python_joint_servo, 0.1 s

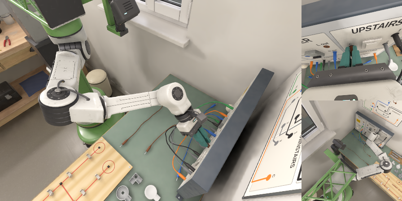R joints 41 101 -105 109 42 -60 -91, 1006 54 1134, 76 -1 -65, -1 -100 0, 10. Torso joints 467. Base. Camera 994 -226 1691, -39 43 -81, 76 65 -2
arm.servo_j([0.717, 1.763, -1.841, 1.904, 0.738, -1.053, -1.587])
arm.gripper.move(0.010)
torso.move(0.467)
base.move(0.000, 0.000, 0.000)

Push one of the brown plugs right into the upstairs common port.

arm.servo_j([0.719, 1.763, -1.841, 1.908, 0.735, -1.055, -1.584])
arm.gripper.move(0.023)
